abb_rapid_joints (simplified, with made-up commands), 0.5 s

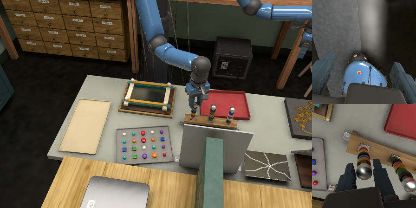R joints -3 19 92 0 -111 -168, 551 -208 156, 0 0 -100, 17 98 0, 31. L joints 35 36 66 1 -102 0, 547 528 170, 0 0 -100, 57 -82 0, 94. Torso joints 826. Base. Camera 1187 -816 1078, -58 36 -73, 53 85 0
T_ROB_R: MoveAbsJ [-2.5,19.3,92.2,-0.5,-111.1,-167.7], v10, fine, tool0;
T_ROB_R: g_MoveTo 30.6;
T_ROB_L: MoveAbsJ [35.3,36.1,65.7,0.8,-101.8,-0.1], v10, fine, tool0;
T_ROB_L: g_MoveTo 94.0;
Set_torso [826.4];
Set_base [0.0,0.0,0.0];

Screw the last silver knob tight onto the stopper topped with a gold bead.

T_ROB_R: MoveAbsJ [-2.5,19.3,92.2,-0.4,-111.2,-164.6], v10, fine, tool0;
T_ROB_R: g_MoveTo 13.6;
Set_base [0.0,0.1,0.0];
